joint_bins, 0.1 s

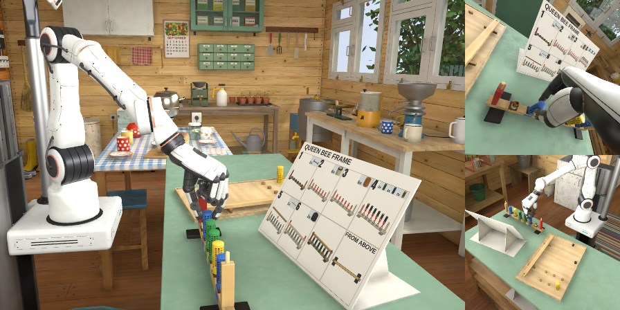R joints 46 -4 125 29 39 -73, 469 -292 108, 1 -1 -100, 98 -20 1, 8, tips 21 46 176, 22 86 178, 9 64 89, -14 61 79, -31 60 72. Torso joints 397. Base. Camera 386 -1229 486, 15 96 -23, 99 -15 1

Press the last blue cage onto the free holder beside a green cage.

128 128 128 129 127 127 0 128 128 128 128 128 128 128 128 128 128 128 128 128 128 128 128 128 128 128
